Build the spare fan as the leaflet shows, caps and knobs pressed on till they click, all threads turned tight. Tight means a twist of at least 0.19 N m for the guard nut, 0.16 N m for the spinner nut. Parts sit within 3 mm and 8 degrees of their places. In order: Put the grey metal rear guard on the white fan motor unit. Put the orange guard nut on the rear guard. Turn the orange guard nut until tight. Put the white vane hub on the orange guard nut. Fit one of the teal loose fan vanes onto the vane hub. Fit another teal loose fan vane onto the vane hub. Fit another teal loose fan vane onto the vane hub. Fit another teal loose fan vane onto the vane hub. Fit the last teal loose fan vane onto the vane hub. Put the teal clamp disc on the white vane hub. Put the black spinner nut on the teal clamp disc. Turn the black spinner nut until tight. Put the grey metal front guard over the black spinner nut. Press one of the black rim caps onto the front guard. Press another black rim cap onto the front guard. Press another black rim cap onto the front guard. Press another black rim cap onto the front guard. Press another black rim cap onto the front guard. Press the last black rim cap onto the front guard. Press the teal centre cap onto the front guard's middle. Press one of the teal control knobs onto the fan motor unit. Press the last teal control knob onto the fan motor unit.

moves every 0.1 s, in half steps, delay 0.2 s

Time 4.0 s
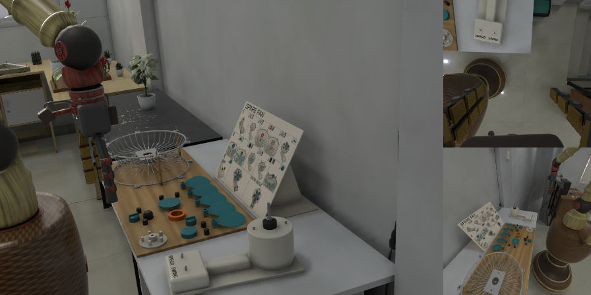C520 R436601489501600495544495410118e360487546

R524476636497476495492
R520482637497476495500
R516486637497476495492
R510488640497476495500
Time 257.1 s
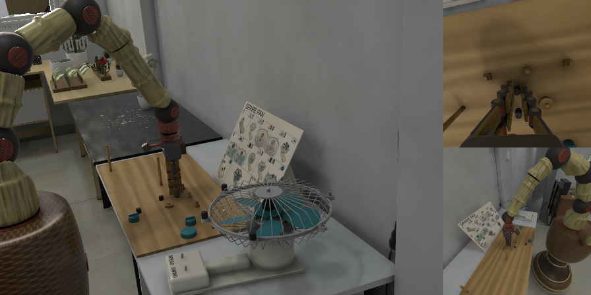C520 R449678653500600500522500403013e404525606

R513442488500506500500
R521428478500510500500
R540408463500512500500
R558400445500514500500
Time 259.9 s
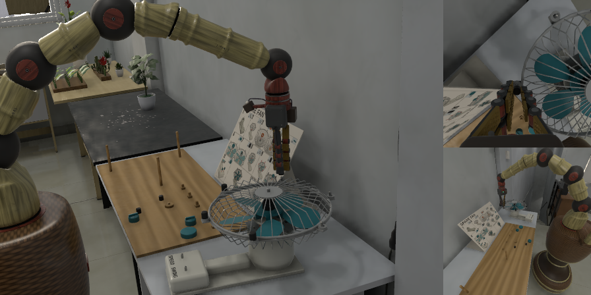C520 R531636581500600500471500404013e435525565

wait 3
R499500498
R501502496
R501506496
R499506498
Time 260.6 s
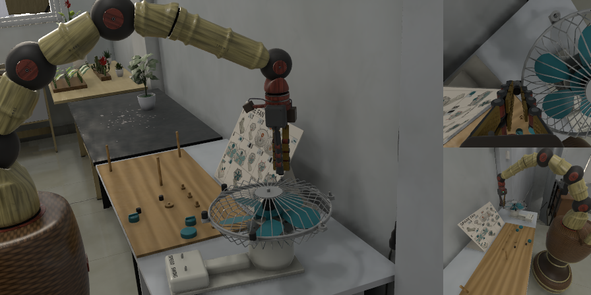C520 R531636581500600500471500404013e435526565

R498506499
R496506499
R496506499
hold
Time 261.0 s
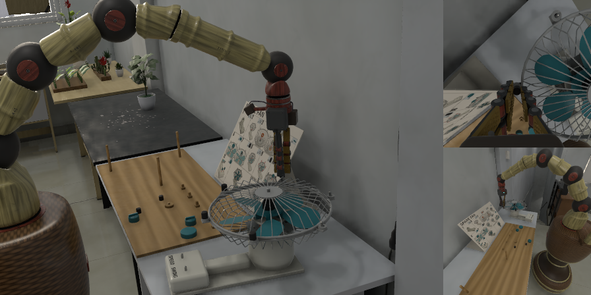C520 R532638581500600500471500404013e436526565

R498506499500500500500
hold
hold
R496496499
R496490499
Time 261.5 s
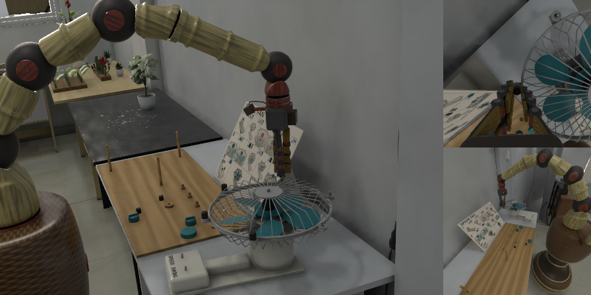C520 R532638581500600500471500404013e436527565

R496488499
hold
hold
R498496501
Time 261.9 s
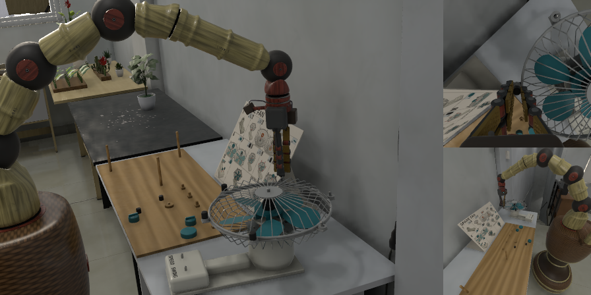C520 R531637581500600500471500404013e435526565

hold
hold
hold
R498496499
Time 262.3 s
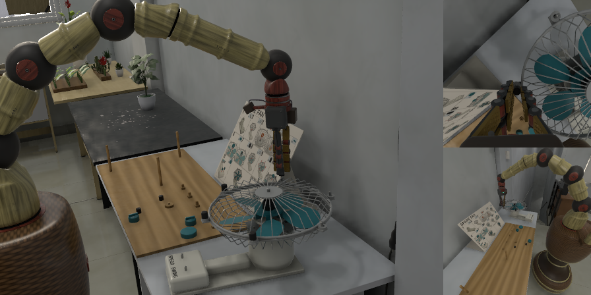C520 R531636581500600500471500404013e435526565

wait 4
R498500499
R498504499
R498508499
R498508501
hold
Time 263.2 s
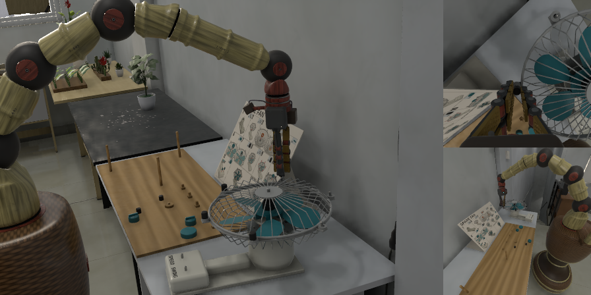C520 R531637581500600500471500404013e435526565

R498504499
hold
hold
R498494499
R498486499
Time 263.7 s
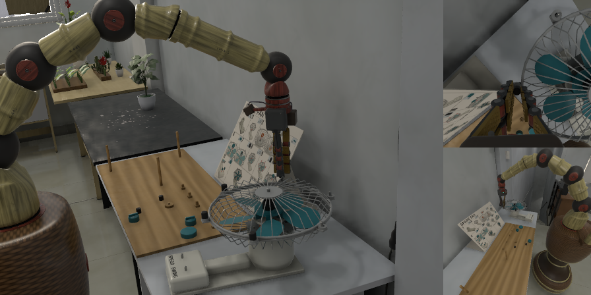C520 R531638581500600500471500404013e436527565

R498484499
hold
hold
hold
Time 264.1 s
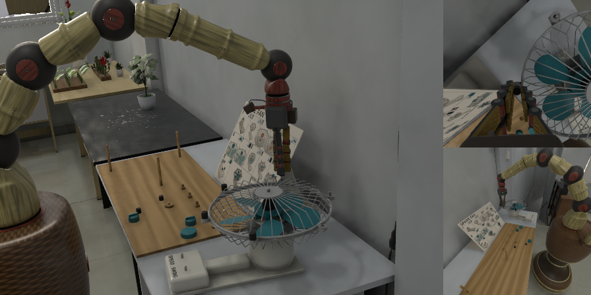C520 R531636581500600500471500404013e435526565

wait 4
R498498501
R500500500
R499502498
R499504498
R498506499
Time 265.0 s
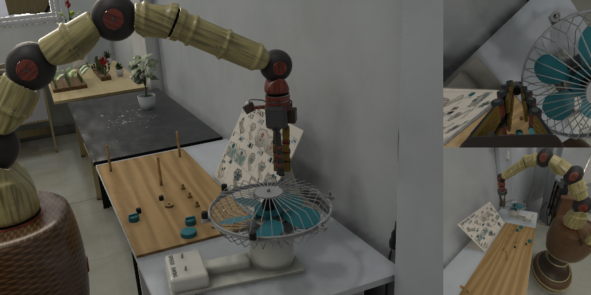C520 R532637581500600500471500404013e435526565

R498508501
hold
hold
R496496499
